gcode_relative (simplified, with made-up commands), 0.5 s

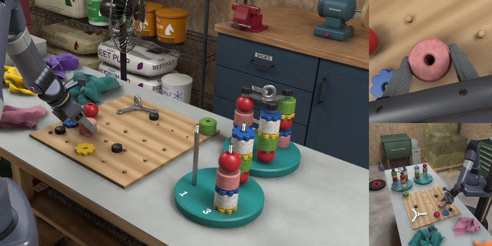R 419 362 42, 60 7 -80, 13 -99 1, 54. Base. Camera 49 -909 719, 43 78 -45, 88 -47 4

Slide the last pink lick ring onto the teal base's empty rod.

G91 G1 X12.8 Y-36.3 Z80.0 A0.2 B0.1 C2.4 S43.6
